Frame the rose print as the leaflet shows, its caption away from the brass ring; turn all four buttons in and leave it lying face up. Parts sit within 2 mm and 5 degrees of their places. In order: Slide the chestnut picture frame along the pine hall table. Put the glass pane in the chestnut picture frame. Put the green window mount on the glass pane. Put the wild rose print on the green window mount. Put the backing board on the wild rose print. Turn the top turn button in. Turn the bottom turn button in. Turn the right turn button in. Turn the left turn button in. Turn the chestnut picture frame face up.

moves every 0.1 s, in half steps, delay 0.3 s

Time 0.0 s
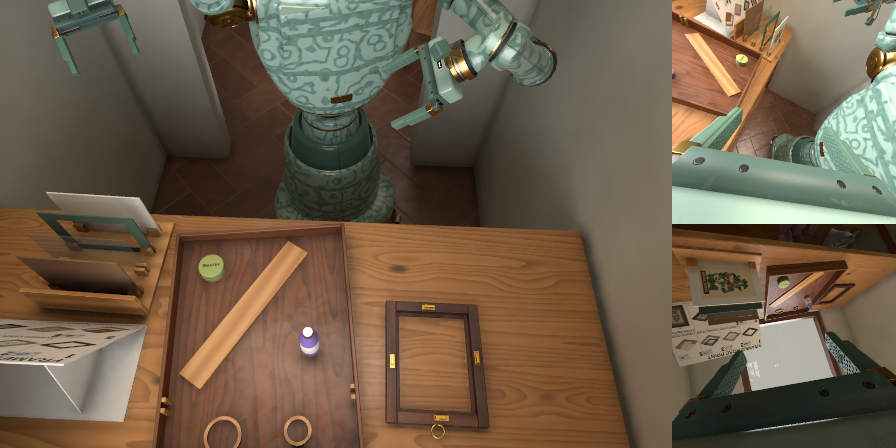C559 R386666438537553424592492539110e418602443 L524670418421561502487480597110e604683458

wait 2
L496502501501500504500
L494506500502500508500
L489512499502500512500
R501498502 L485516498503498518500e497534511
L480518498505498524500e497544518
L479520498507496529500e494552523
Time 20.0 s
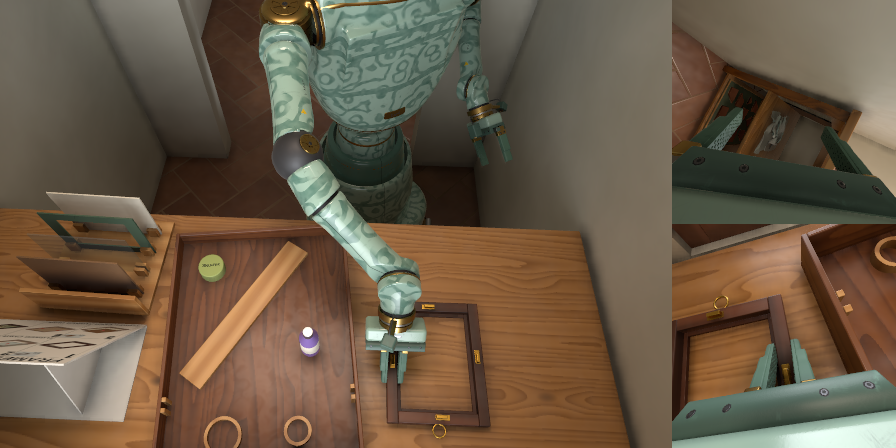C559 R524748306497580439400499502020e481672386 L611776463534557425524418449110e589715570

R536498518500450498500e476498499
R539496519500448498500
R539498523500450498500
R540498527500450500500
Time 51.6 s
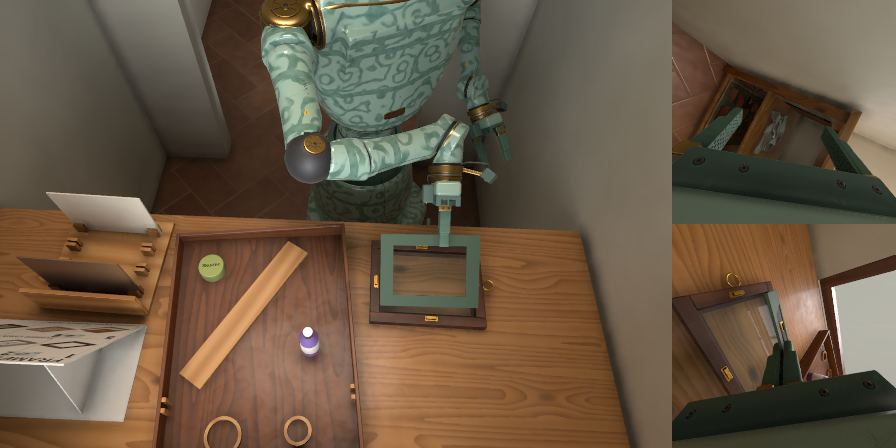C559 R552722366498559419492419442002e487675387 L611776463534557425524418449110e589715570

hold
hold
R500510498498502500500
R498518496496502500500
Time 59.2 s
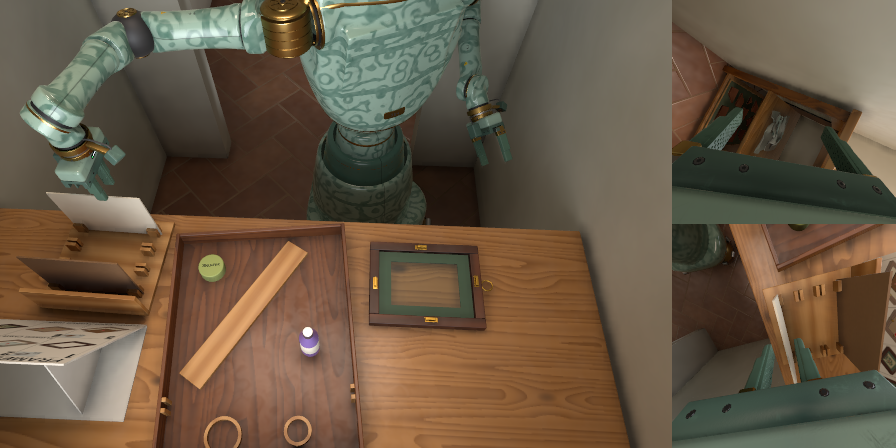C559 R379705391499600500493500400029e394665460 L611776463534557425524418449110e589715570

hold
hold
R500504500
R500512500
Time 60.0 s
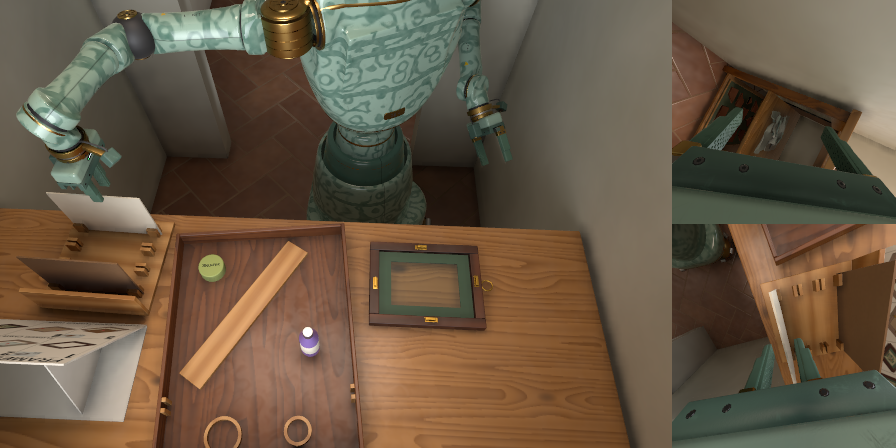C559 R378707391498600500493500400029e394666459 L611776463534557425524418449110e589715570

R500528500
R500518502502500500500e500510496
hold
hold
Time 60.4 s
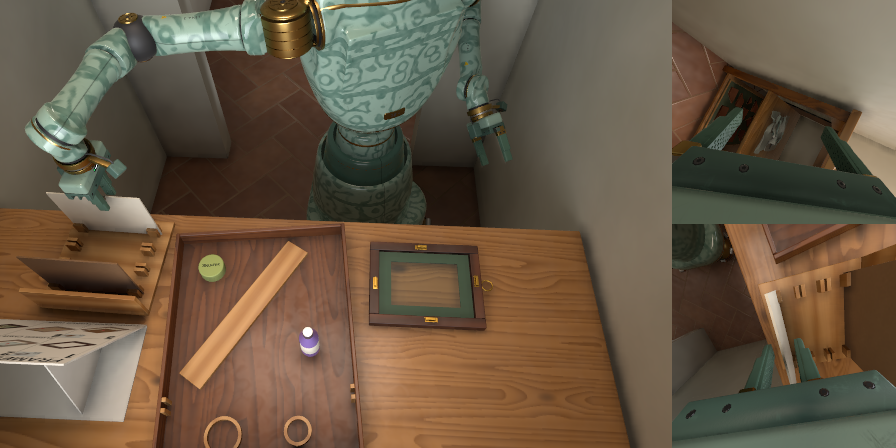C559 R378715391499600501493501400029e394668460 L611776463534557425524418449110e589715570

hold
R502498500498500500471
hold
R500500500
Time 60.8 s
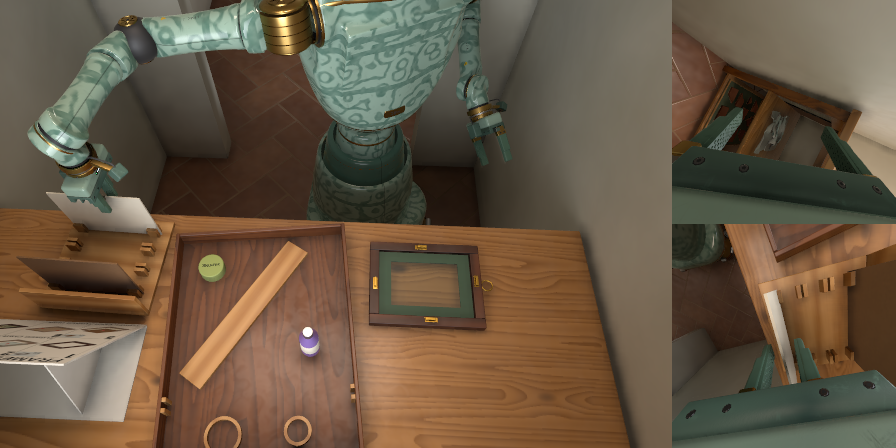C559 R378717391499600502493502400029e394669459 L611776463534557425524418449110e589715570

hold
hold
hold
R500494500
R500486498
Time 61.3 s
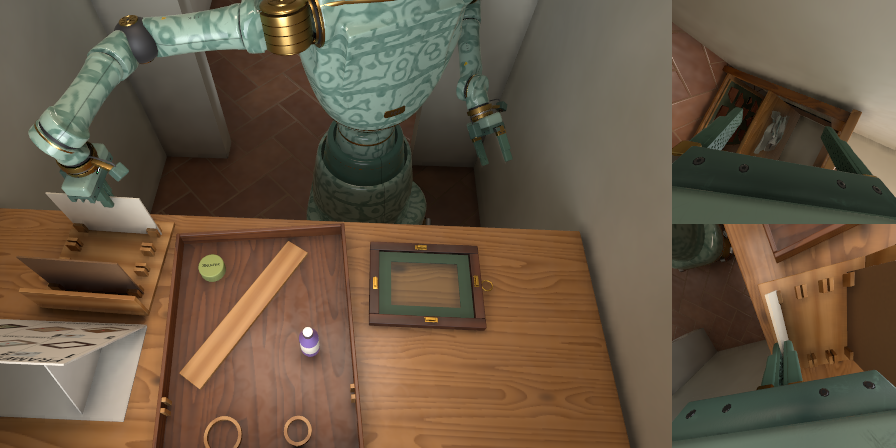C559 R378717391499600501493501400002e394669459 L611776463534557425524418449110e589715570

R500474498500500500500
R502462500
R508452499
R516448500
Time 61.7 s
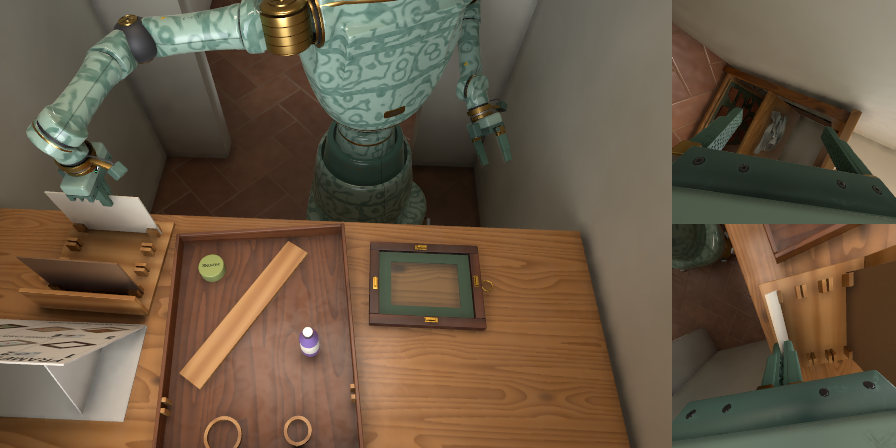C559 R378715391499600502493502400002e394668459 L611776463534557425524418449110e589715570

R538452497
R562462496500500498500
R588476495e500488500
R606488495e501490490
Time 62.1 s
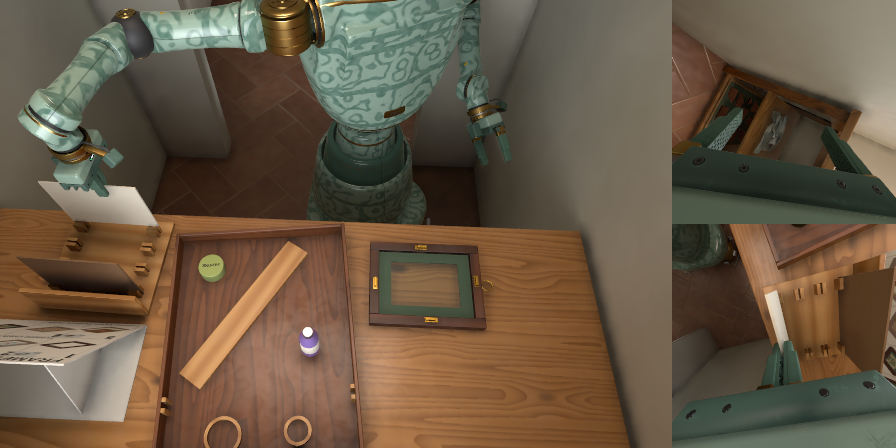C559 R380705391499600501493501400002e394665459 L611776463534557425524418449110e589715570

R618494493e502490482
R624498493e503488473
R626498490e505488461
R625500484e507492447
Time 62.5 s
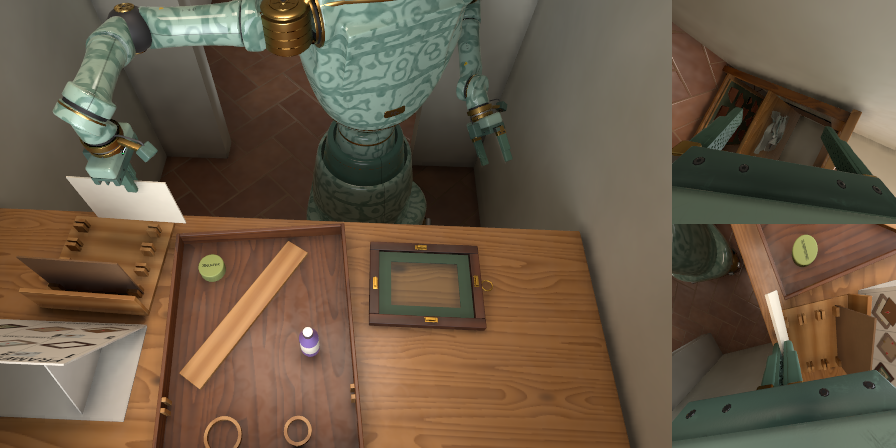C559 R399700389499600501493501400002e394661459 L611776463534557425524418449110e589715570

R621500471498500498500
R618500457496500497500
R612500444494500497500
R609500434492500499500
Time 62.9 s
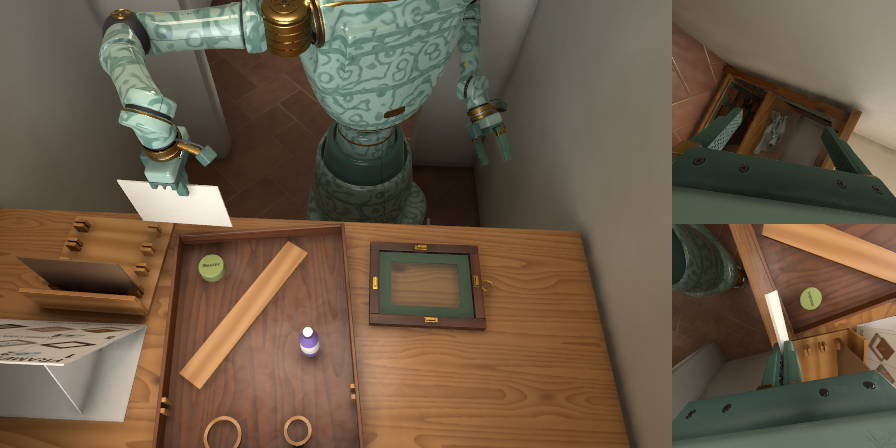C559 R425700386498600501493500400002e395659451 L611776463534557425524418449110e589715570

R608500432490500499500
R609502434488500499500
R612502444482500498500
R617504455478500499500
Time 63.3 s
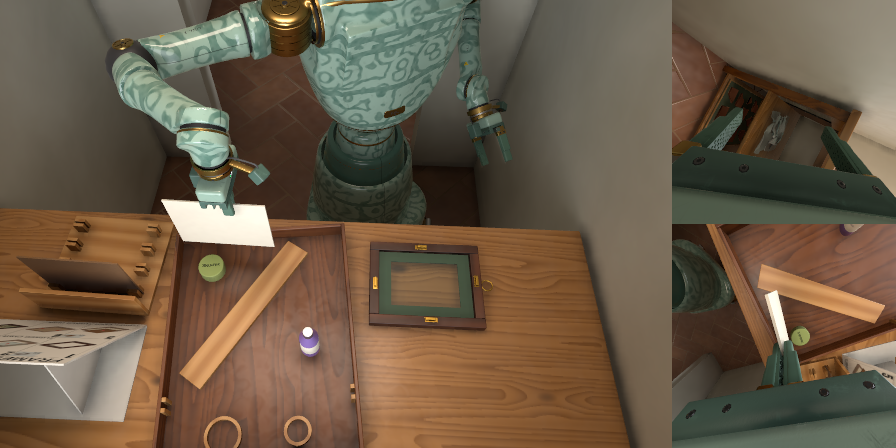C559 R449701373499600496493496400002e401660431 L611776463534557425524418449110e589715570

R621504467474500499500e558508434
R624506477470500500500
R625508482468500498500
R624512491466500498500
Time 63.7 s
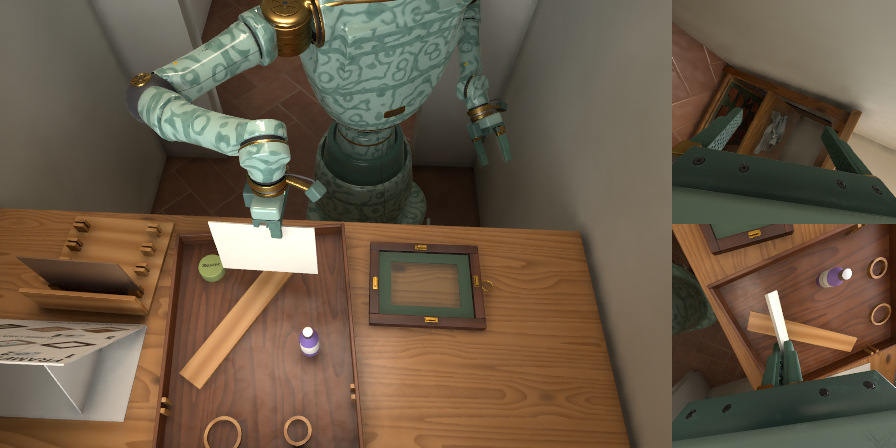C559 R473702362499599483493483402002e414664412 L611776463534557425524418449110e589715570

R623516501464500498500
R620522511462498499500
R619526519460498499500
R618526524458500499500
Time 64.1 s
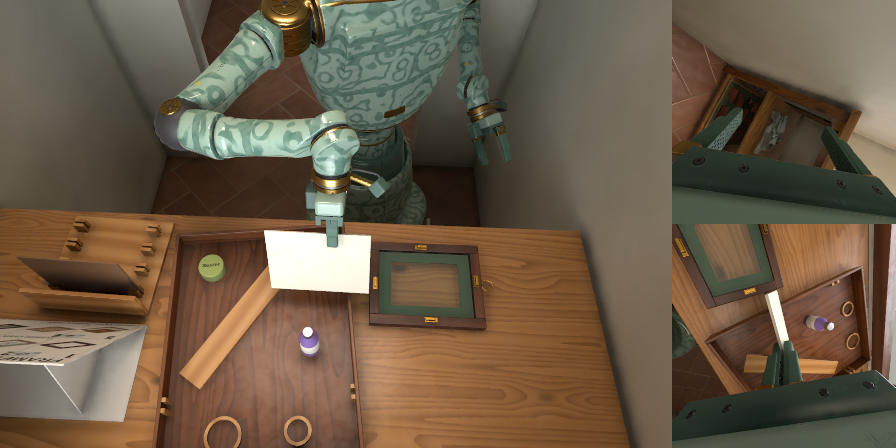C559 R498704358498592460492460409002e429666399 L611776463534557425524418449110e589715570

R616526526460500499500
R614528526462500499500
R605532521468500500500
R594538514474500499500
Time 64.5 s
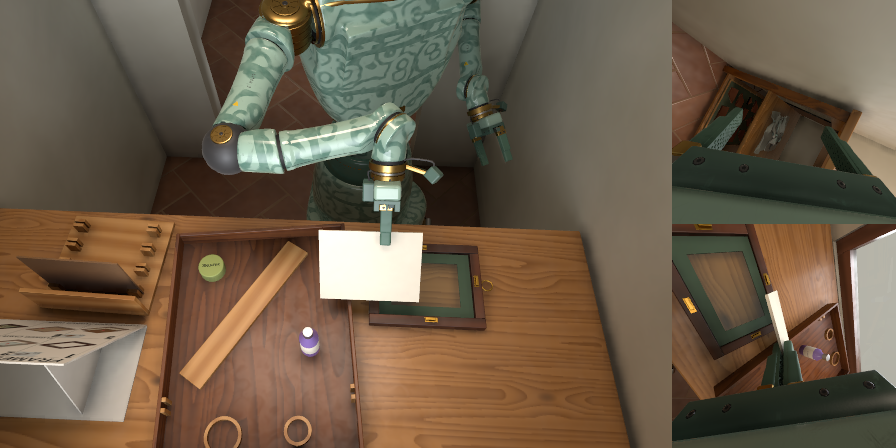C559 R524710362499576435493435424002e450671389 L611776463534557425524418449110e589715570

R578542508484498500500
R563540504492498499500
R542530501496498500500
R526518501496498500500
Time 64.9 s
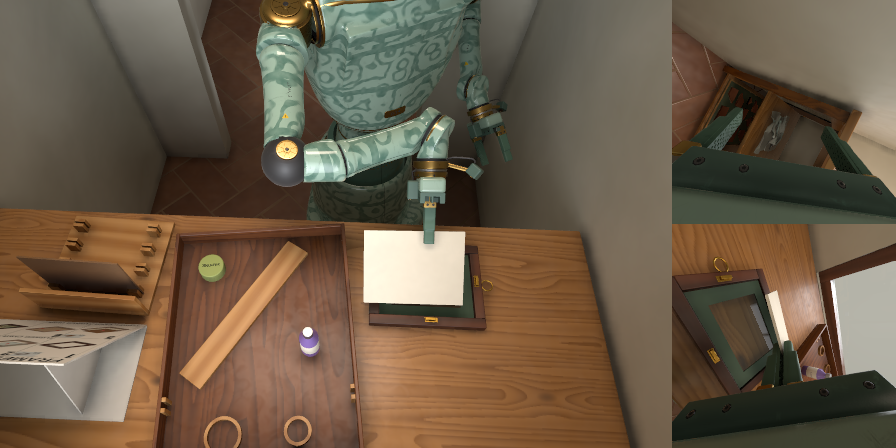C559 R545717365498561421492421439002e476677387 L611776463534557425524418449110e589715570

R512508501
hold
hold
hold
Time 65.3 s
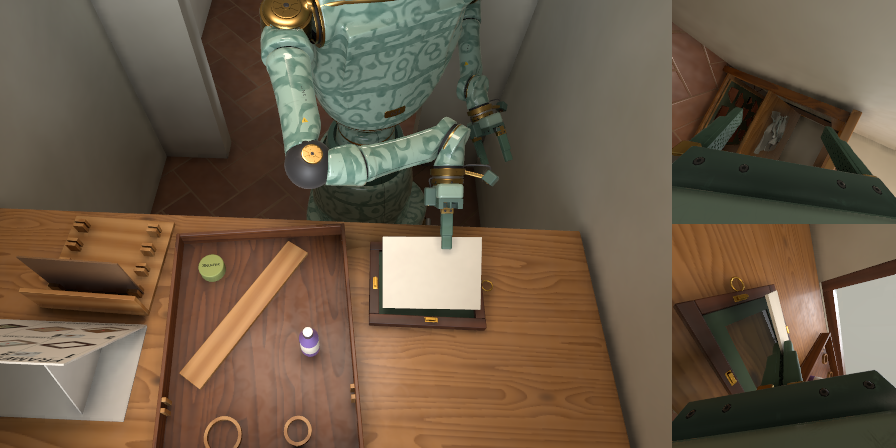C559 R553723365499558419493419442002e486682389 L611776463534557425524418449110e589715570

hold
R498508498498500500500
R498518496496500500500
R498522498
R498522500
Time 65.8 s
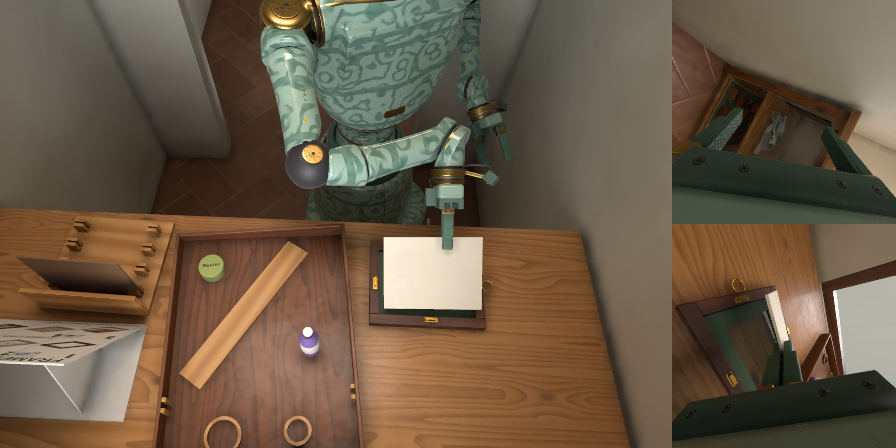C559 R553723365499558419493419442002e486682389 L611776463534557425524418449110e589715570

R494514499
R488506498500500502500
R490506499500502502500
R496508499500502504500
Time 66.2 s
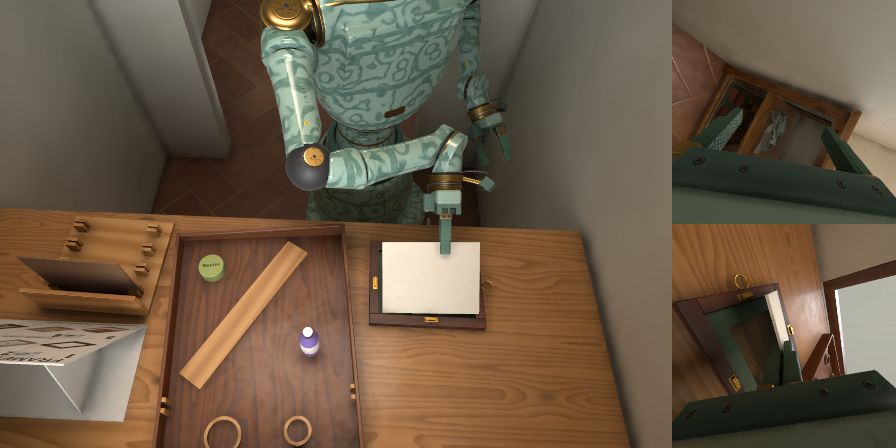C559 R553728365499557418494418444002e486684390 L611776463534557425524418449110e589715570

R500510496503500508500
R501512494503500508500
R501508494
R499504494
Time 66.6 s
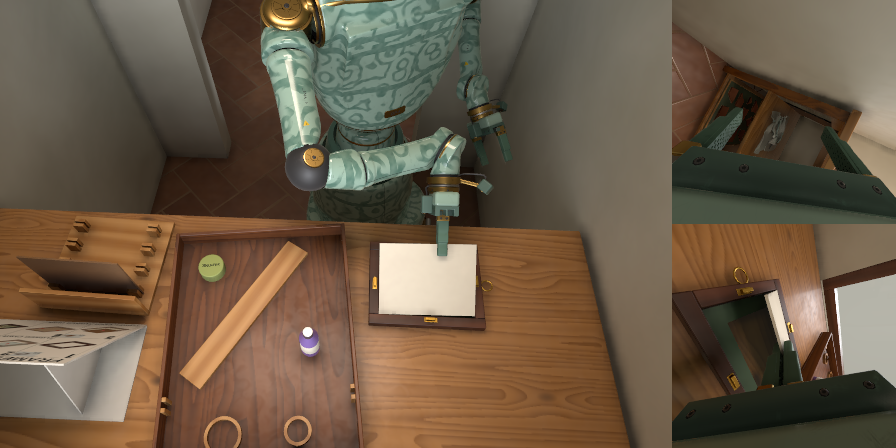C559 R552729364497556417496417444002e486685390 L611776463534557425524418449110e589715570

hold
R498502496502500498524
hold
hold
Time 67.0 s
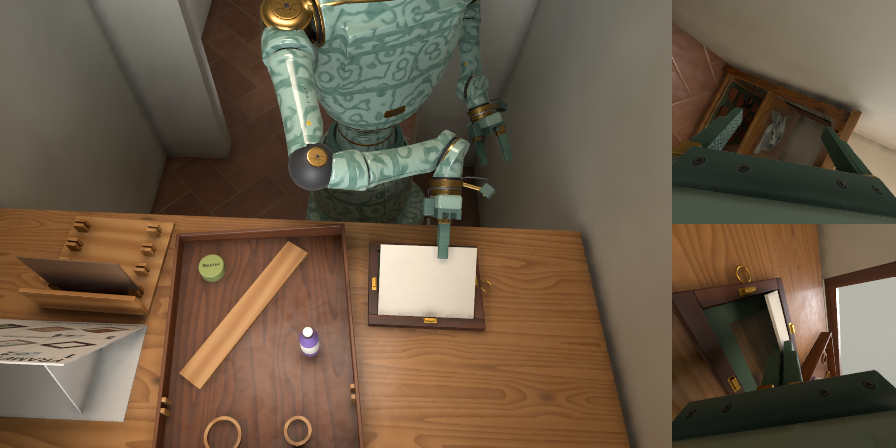C559 R552730363495556417499417444002e487685390 L611776463534557425524418449110e589715570

hold
R500498500
R500504502504500500500
R500510504508500501500
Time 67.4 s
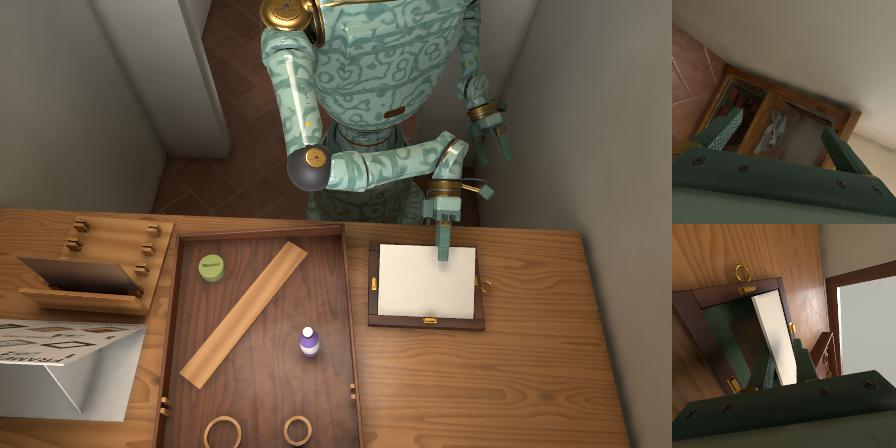C559 R552731363495557418498418443026e487685390 L611776463534557425524418449110e589715570

R501520508514500500500
R501526510520500500500
R499528512522500499500
R499528512520500498500
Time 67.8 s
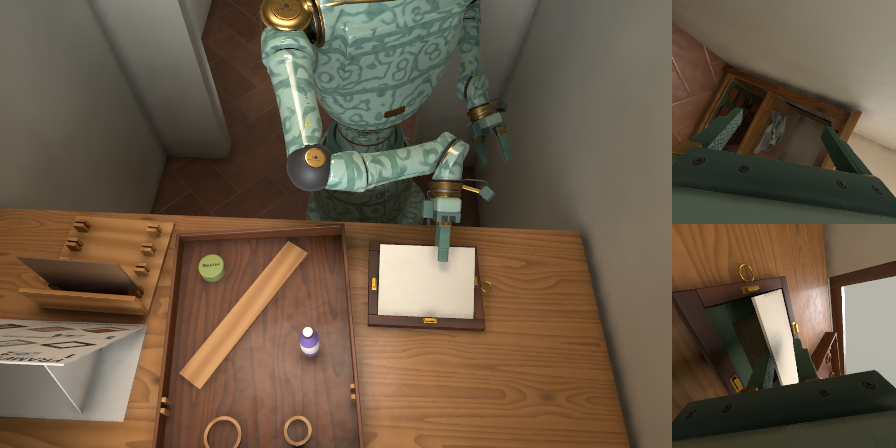C559 R552732363495560420498420440026e486685390 L611776463534557425524418449110e589715570

R499528512520500498500
R501522512518500498500
R502514516
R501506522504500501500
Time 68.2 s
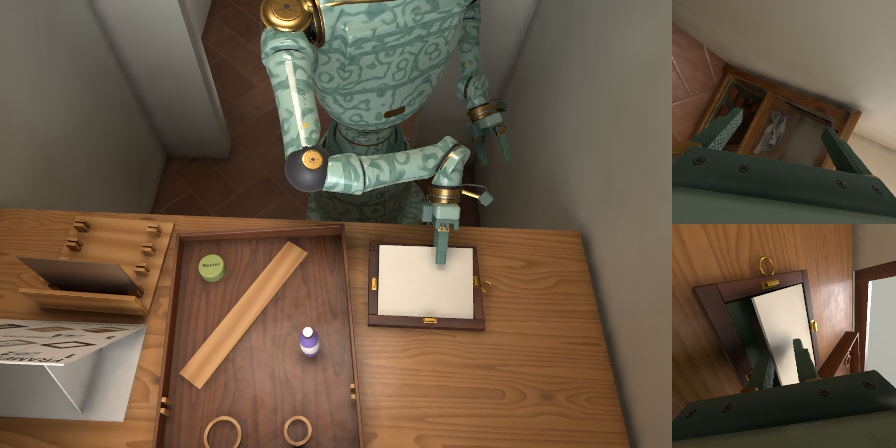C559 R552739366496572430497430429026e485687390 L611776463534557425524418449110e589715570

R501502526
R501500524
R500500518
R499498512
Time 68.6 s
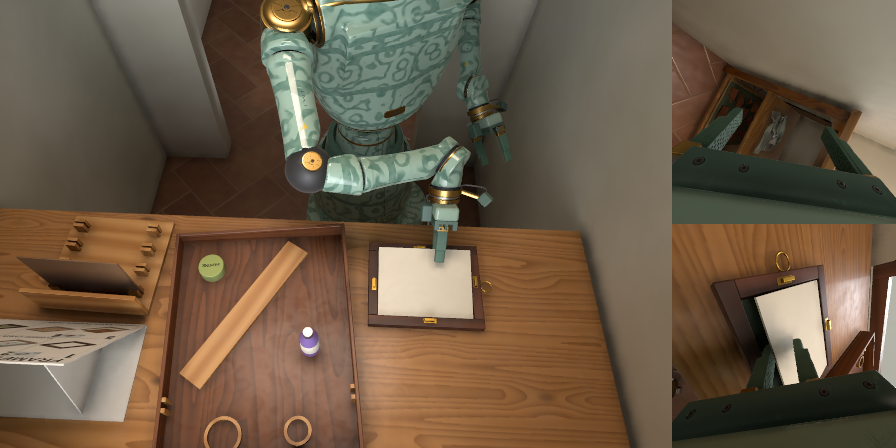C559 R552741370496576435497435424026e485688391 L611776463534557425524418449110e589715570

R499498508
hold
R500500500
hold
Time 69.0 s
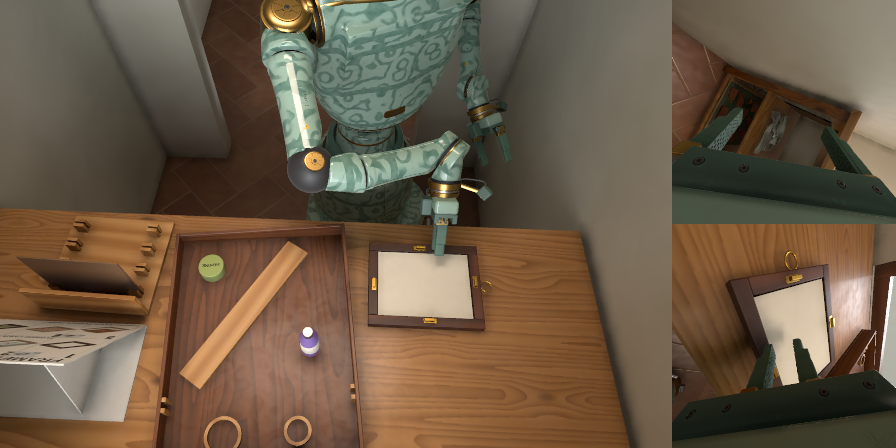C559 R552741373496576435497435424026e486688391 L611776463534557425524418449110e589715570

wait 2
R498490500
R494478501502500500500
R478464499506500499500e476472487
R457456495510500499500e453464482
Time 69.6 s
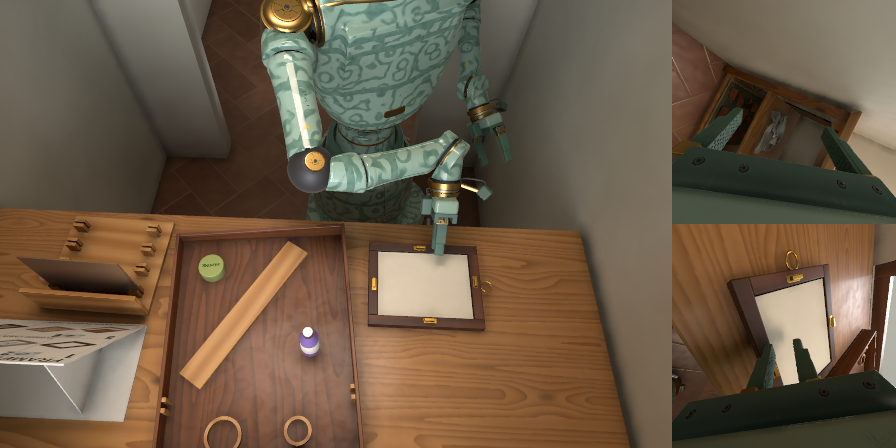C559 R552741373495576435497435424026e486689391 L611776463534557425524418449110e589715570

R426458489516500500500
R399462484524502499500
R383466482528502499500
R377470483528502501503
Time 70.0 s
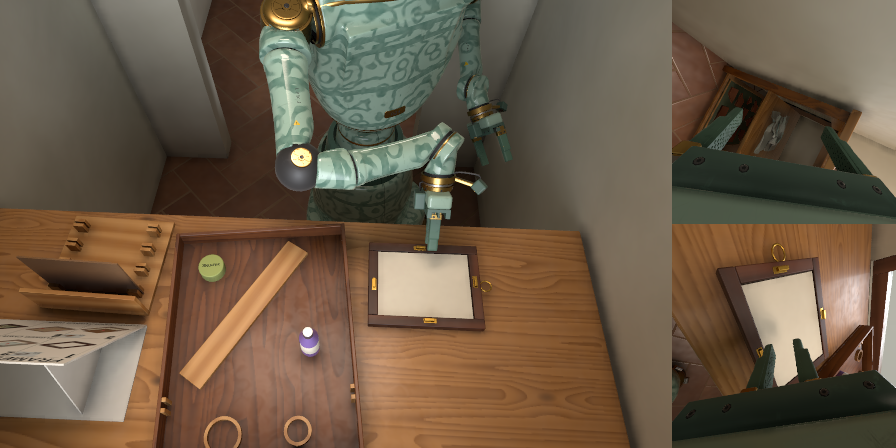C559 R546734373496579439497439421026e481684389 L611776463534557425524418449110e589715570

R375472483528502501500
R373470484530502500500
R373470484530502498500
R375470483528502499500
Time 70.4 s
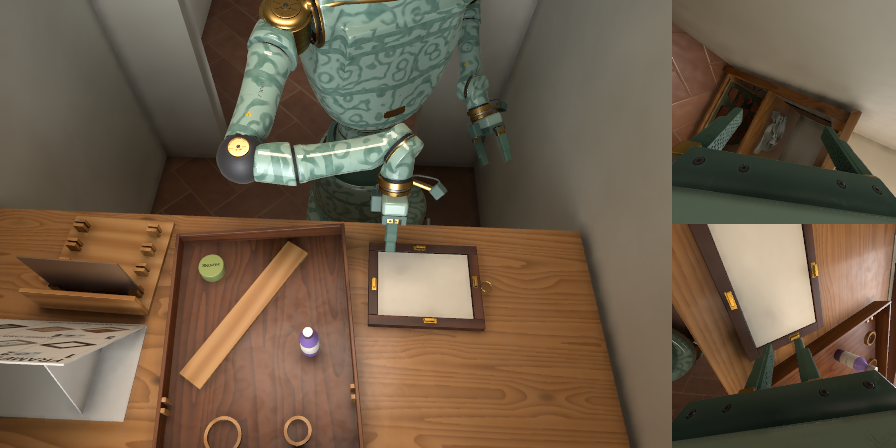C559 R521727369496590456495456410029e456677388 L611776463534557425524418449110e589715570

R375470483526500501500
R373470482524500501500
R373474480518502500500
R372476478512502501500
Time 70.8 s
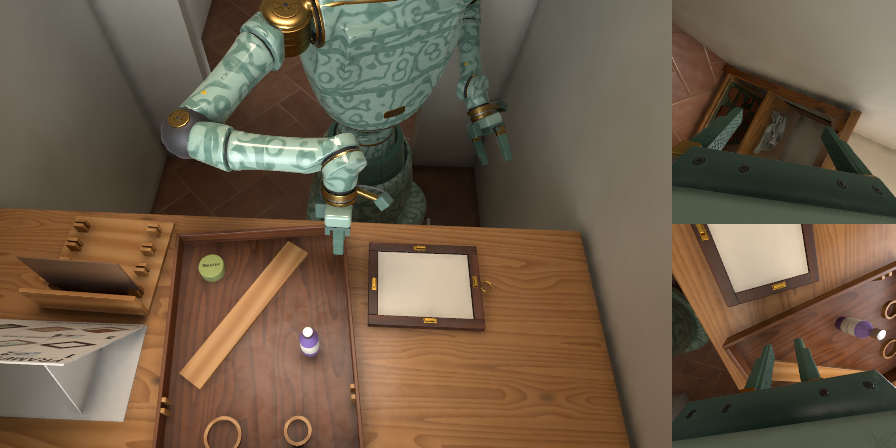C559 R495721366497597476494476403029e430671398 L611776463534557425524418449110e589715570

R372478478508500501500
R372480478506500501500
R372480478506502501500
R374480479506502501500
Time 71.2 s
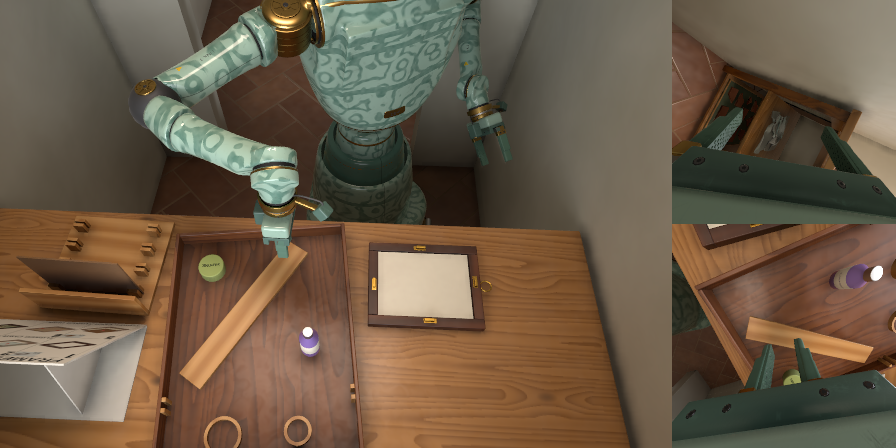C559 R468715362498599488494488401029e414666411 L611776463534557425524418449110e589715570

R373478480504500501500
R373480480504500501500
R374480477506500501500
R374480477506500501500
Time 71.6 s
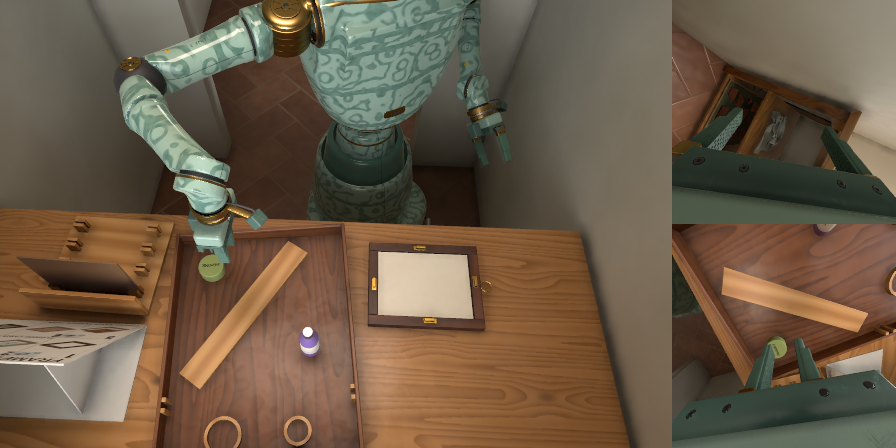C559 R441711358498600493493493400029e406663422 L611776463534557425524418449110e589715570

R374482479504502501500
R375484483502502502500
R378490491502500504500
R383496496
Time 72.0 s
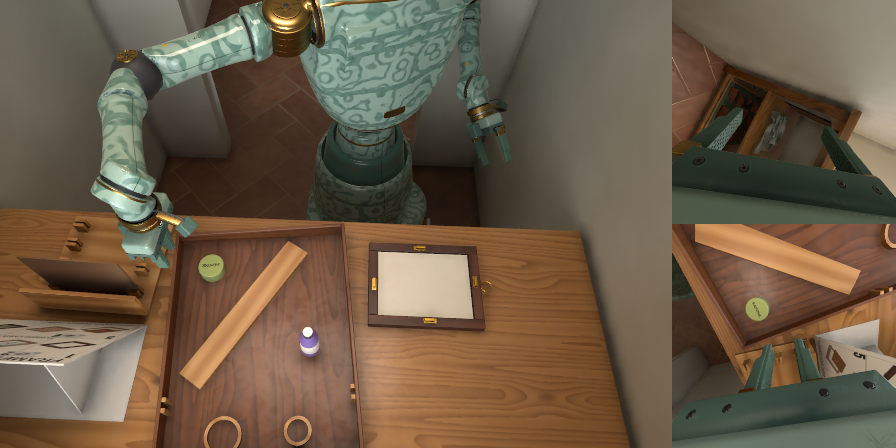C559 R414706354499600498494498400029e404662425 L611776463534557425524418449110e589715570

R391502501
R406504504
R432502502
R458502501
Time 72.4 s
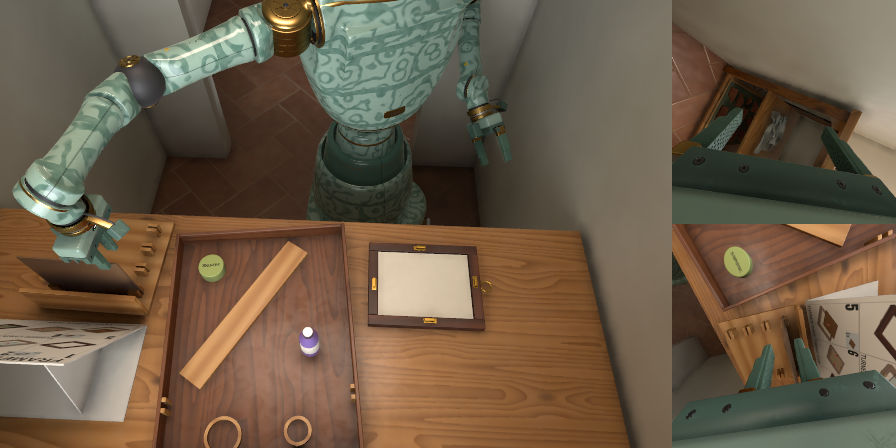C559 R388705352499600500493500400029e406662422 L611776463534557425524418449110e589715570

R480500498
hold
hold
hold
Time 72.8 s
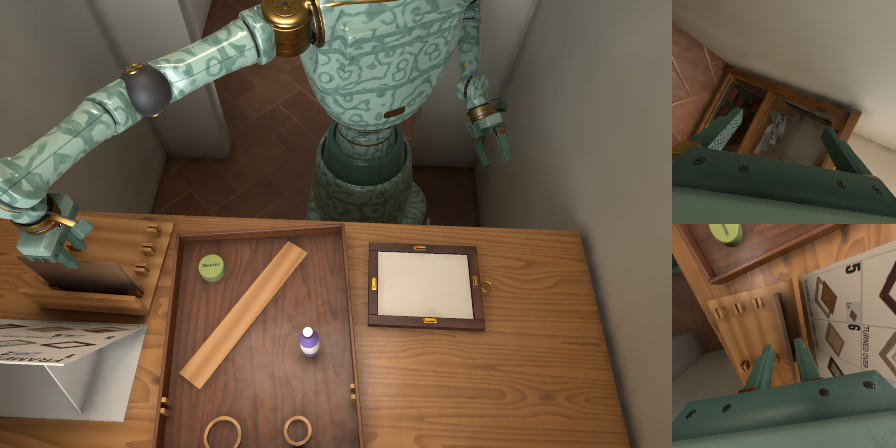C559 R375705354499600500493499400029e410662416 L611776463534557425524418449110e589715570

hold
R500506500
R500514500
R500524500502500500500
